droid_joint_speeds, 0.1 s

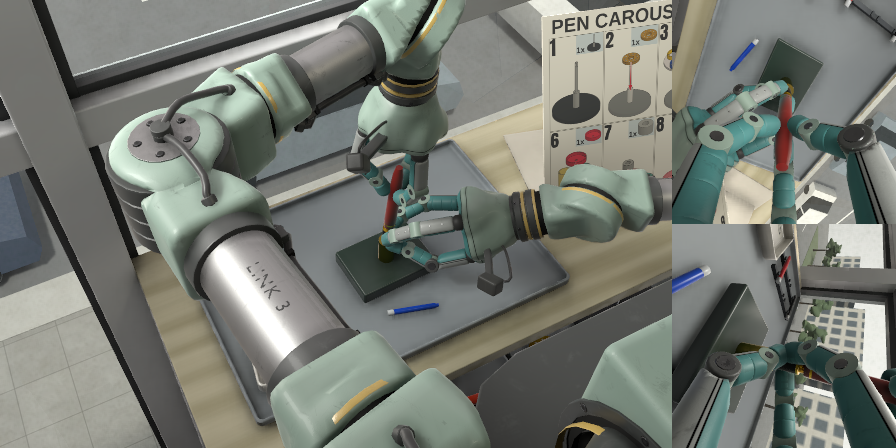R joints 39 37 -71 107 -149 19 -143, 496 15 73, 47 82 -34, 58 1 82, 5, tips 0 -4 144, 6 4 146, -18 11 146. L joints 85 13 -88 90 -134 114 99, 505 12 162, 2 3 -100, 50 86 4, 9, tips 0 12 146, 11 -6 146, -11 -7 146. Torso joints 452. Base. Camera -8 326 832, 57 -26 -78, -44 -90 -2

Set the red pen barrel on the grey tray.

[0.00, 0.00, 0.00, 0.00, 0.00, 0.00, 0.00, 0.74, 0.000, 0.000, 0.000, 0.000, 0.000, 0.000, 0.000, 0.000, 0.000, -0.19, -0.03, 0.30, -0.04, -0.40, 0.40, 1.94, 1.00, 0.000, 0.000, 0.000, 0.000, 0.000, 0.000, 0.000, 0.000, 0.000, 0.000, 0.000, 0.000, 0.00]
